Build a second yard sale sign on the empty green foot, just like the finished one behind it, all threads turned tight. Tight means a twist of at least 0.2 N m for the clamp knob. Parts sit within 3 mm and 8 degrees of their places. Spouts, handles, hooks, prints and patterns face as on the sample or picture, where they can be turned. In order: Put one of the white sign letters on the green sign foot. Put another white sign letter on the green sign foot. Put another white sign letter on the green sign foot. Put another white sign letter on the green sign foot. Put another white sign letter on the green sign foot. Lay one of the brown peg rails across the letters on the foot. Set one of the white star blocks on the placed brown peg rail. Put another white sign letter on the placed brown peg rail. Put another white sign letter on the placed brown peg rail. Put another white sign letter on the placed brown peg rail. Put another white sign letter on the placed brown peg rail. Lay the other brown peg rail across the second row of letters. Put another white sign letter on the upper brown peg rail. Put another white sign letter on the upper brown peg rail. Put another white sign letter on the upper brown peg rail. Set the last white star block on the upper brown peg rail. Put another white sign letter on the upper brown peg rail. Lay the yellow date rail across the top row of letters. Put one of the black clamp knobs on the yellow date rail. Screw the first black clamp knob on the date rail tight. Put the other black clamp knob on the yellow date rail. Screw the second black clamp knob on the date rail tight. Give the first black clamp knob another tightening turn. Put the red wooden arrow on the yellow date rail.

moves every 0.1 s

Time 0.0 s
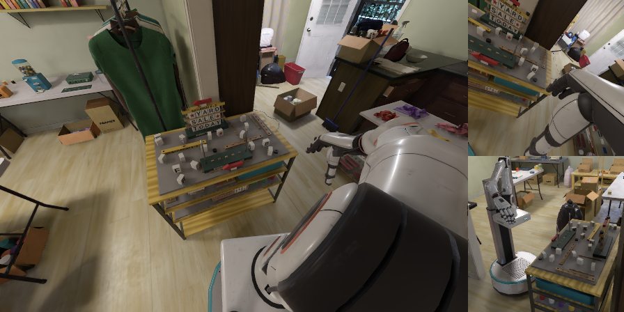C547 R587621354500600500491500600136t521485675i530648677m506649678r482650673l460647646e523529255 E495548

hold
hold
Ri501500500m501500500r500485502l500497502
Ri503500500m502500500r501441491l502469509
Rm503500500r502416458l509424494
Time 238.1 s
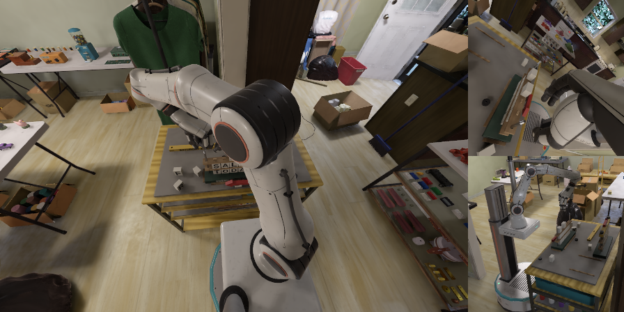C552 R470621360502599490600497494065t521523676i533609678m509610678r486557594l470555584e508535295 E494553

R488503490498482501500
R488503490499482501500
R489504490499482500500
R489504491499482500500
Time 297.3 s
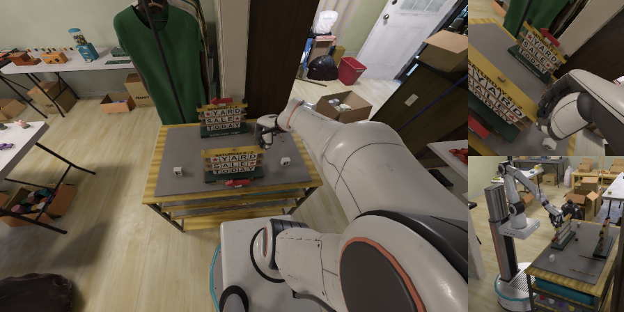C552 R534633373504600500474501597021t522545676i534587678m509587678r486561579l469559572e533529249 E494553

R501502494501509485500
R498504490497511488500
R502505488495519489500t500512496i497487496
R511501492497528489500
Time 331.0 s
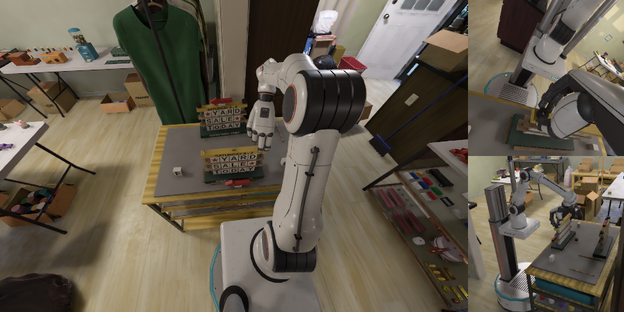C552 R534633373502600500472500404020t522545676i534587677m509587677r485561579l469560572e536536309 E494553

R500498498500516502500
hold
R500498498501500501500
hold
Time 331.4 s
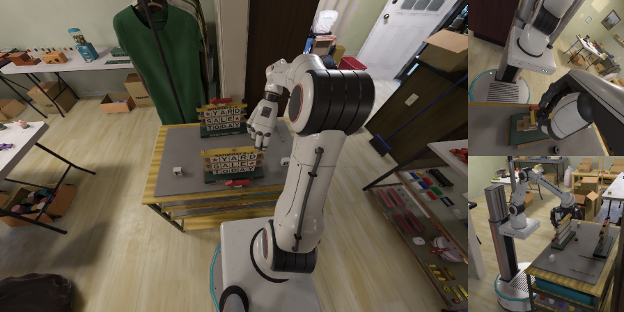C552 R534633373500600500458500409020t521545676i534587677m509587678r485561579l469560572e538536308 E494553

Rt500514496i499495499m500494498
Rt500507498i500498499m500497499
Rt500499500i500501500m500500499
Rm500501500
Rt500499500i500502500m500502500
R500499498t500499500i500503500m500503500
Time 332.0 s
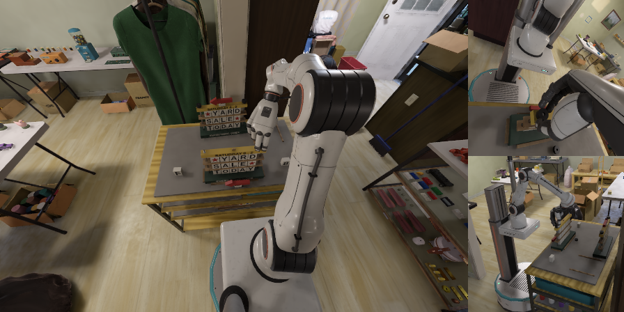C552 R534632373500600500458500409025t521542677i534588677m509588678r485561579l469560572e538536308 E494553

Rt500498500i500504500m500504500
Rt500494500i500507501m500508500r500499502l500499502
Rt500493500r500497509l501497507
Rt500495500i500505501r500498506l501498505
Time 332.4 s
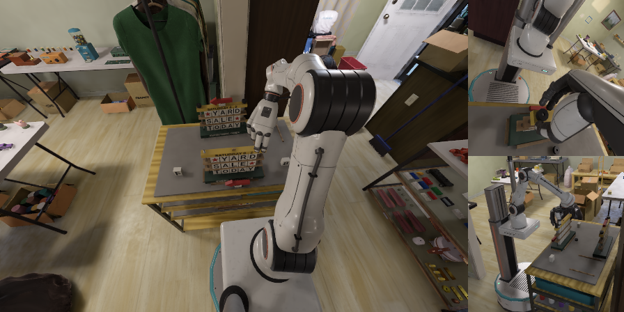C552 R533632373500600500458500409039t521536677i534595678m509596678r485559584l469557576e538536308 E494553

Rt500499500r501496506l501498508
Rr501497505l501499506
hold
Rr500500503
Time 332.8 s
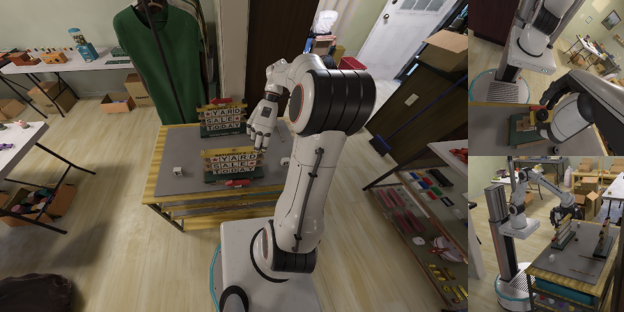C552 R533632373500600500458500409040t521536677i534597678m509597678r486556591l470556583e538536308 E494553

Rr500501502l501499502
Rr500501502
hold
Rr499501502
R500493500500499500500t500496500i500504500m500504500
R499484501500497500500
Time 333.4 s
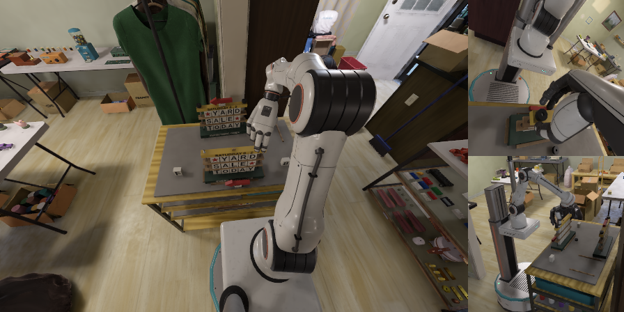C552 R533630373500600500460500409043t521534677i534599678m509599678r486557594l470555585e538536308 E494553

R497480504500493500500
R495482509500487500500
R494487512499483500500
R492493512499481500500
